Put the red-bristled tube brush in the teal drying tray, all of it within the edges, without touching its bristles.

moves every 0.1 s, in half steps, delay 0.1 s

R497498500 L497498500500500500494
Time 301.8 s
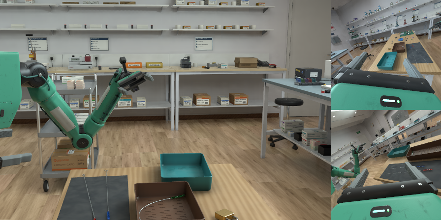C510 R408565484570507571565534432110e295602482 L472545636541506409417543466110e395616698

L492506485503500503500
L483520462510498506484
L474536435519496511500
L464548413525496517474
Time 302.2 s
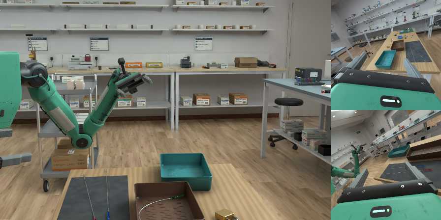C510 R408565484570507571565534432110e295602481 L470549630542513410415542467110e394616699

L459554404528494519500e525480511
L459556401530492518476e538478499
L457556400530492518500e553476488
L459556401528492516490e565474471
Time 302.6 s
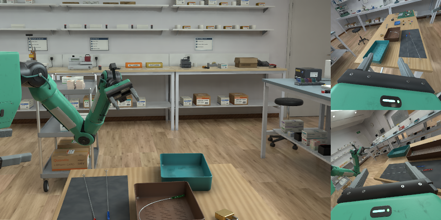C510 R408565483570507571565534432110e295602481 L462561608542537417411536471073e399612701

L460556402528492516500e573478449
L460554402530492518490e575482422
L460554402531492519500e571490397
L460554402531490519490e559494379
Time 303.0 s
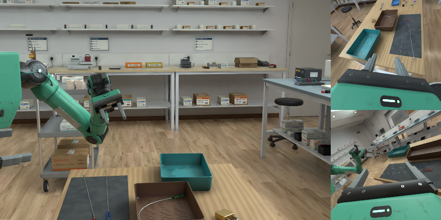C510 R408565483570507571565534432110e295602481 L454574586541560431409530473054e414607690

L459554404533490520500e555488378
L461554405533492523490e565458395
L462556406534492524500e574434405
L462558409537490527492e569422399
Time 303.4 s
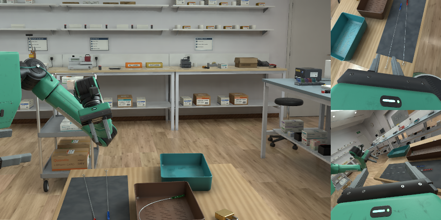C510 R408565483570507571565534432110e295602481 L446587564533581451406522472034e427603666

R499498502 L465558415542490531500e555422394
L469558423542492534496e536428394
L474554438538494533500e523438409
L481548457532496527500e516448429
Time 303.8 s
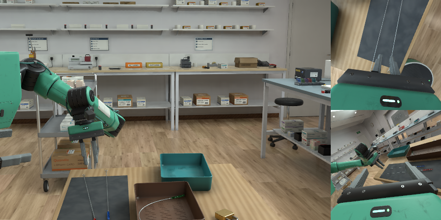C510 R408565483570507571565534432110e295602482 L439600545515597482405509470022e440586643

L488542477524496521500e511460454
L495534493517498514500e508470475
L499522502509500508500e506480490
hold
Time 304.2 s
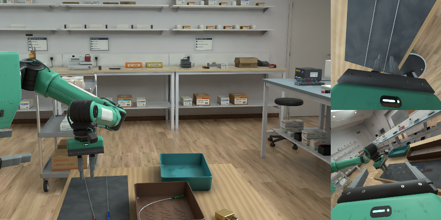C510 R408565483570507571565534432110e295602481 L437609541501600500405501469022e442577632

L497500503500500503500
hold
L499498502500500500496
L497500500
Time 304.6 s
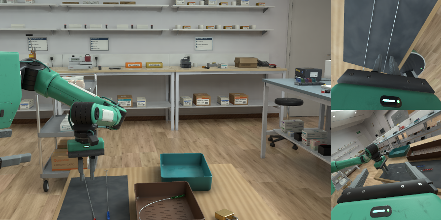C510 R408565483570507571565534432110e295602481 L437610541500600500405500469022e443576631

L497506500e501496498
L494508500e503494500
L496508502e503492500
L497508500e504490501
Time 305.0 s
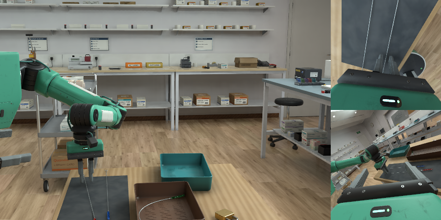C510 R408565483570507571565534432110e295602481 L436612540500600501405500469018e443575631

L499506502e504492501
L500506503
L500508503
L500508503
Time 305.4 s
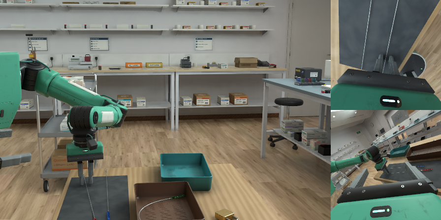C510 R408565483570507571565534432110e295603481 L436613540500600500405500469018e444574632

L499508502
L499508502
L499498502
hold
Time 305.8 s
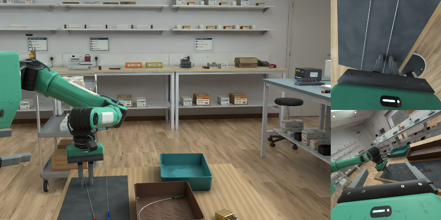C510 R408565483570507571565534432110e295602481 L436614540500600500405500469017e444574632

hold
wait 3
L500500503
L500500503498500499482
hold
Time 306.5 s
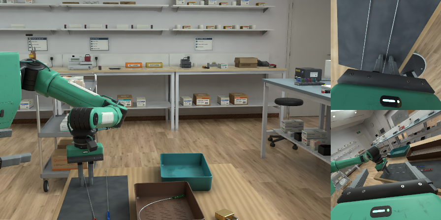C510 R408565483570507571565534432110e295603481 L436614540500600500405500469018e444574632

hold
hold
hold
hold
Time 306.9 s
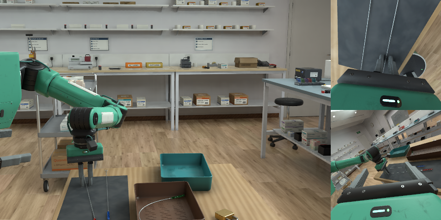C510 R408565483570507571565534432110e295603481 L436614540500600500405500469003e444574632

hold
hold
hold
hold
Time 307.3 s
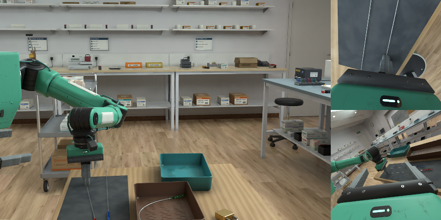C510 R408565483570507571565534432110e295603481 L436614540500600500405500469000e444574633

hold
L500488503494500498500
L502474504485500495500
L502458504477500493500
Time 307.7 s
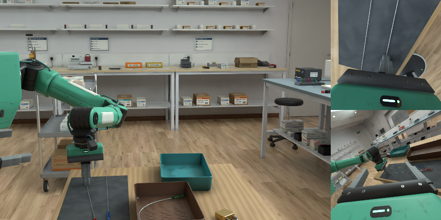C510 R408565483570507571565534432110e295603481 L436614541501600498405500469000e444574633

L502448507472500492500
L505442507468500491500
L508440509467500490500
L516440519467500490500
